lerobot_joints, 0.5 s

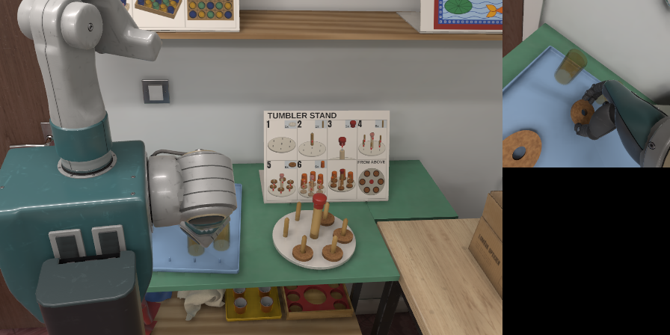R joints 38 6 -43 63 -2 -69 57, 654 -31 943, -2 -2 -100, 96 -29 -1, 50, tips 15 15 124, 24 79 125, 6 79 125, -10 40 63, -21 40 58. Torso joints 917. Base. Camera -535 -111 1867, 81 -18 -56, -19 -98 4
{"j1.pos": 38.0, "j2.pos": 5.5, "j3.pos": -43.4, "j4.pos": 63.1, "j5.pos": -2.0, "j6.pos": -68.7, "j7.pos": 56.7, "grip.pos": 52, "thumb_x.pos": 15.2, "thumb_y.pos": 14.7, "thumb_z.pos": 124.4, "index_x.pos": 24.1, "index_y.pos": 79.3, "index_z.pos": 125.4, "middle_x.pos": 6.2, "middle_y.pos": 79.5, "middle_z.pos": 125.4, "ring_x.pos": -9.6, "ring_y.pos": 40.2, "ring_z.pos": 63.4, "little_x.pos": -21.0, "little_y.pos": 39.6, "little_z.pos": 57.7, "t1.pos": 917.5, "forward.pos": 0.0, "left.pos": 0.0, "turn_left.pos": 0.0}

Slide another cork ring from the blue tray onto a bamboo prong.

{"j1.pos": 38.2, "j2.pos": 5.9, "j3.pos": -43.1, "j4.pos": 64.9, "j5.pos": -1.6, "j6.pos": -70.5, "j7.pos": 56.0, "grip.pos": 35, "thumb_x.pos": 16.2, "thumb_y.pos": 27.4, "thumb_z.pos": 122.3, "index_x.pos": 23.3, "index_y.pos": 73.2, "index_z.pos": 124.7, "middle_x.pos": 6.2, "middle_y.pos": 71.4, "middle_z.pos": 123.3, "ring_x.pos": -9.5, "ring_y.pos": 40.2, "ring_z.pos": 58.8, "little_x.pos": -20.9, "little_y.pos": 39.6, "little_z.pos": 54.0, "t1.pos": 917.5, "forward.pos": 0.1, "left.pos": 0.0, "turn_left.pos": 0.0}
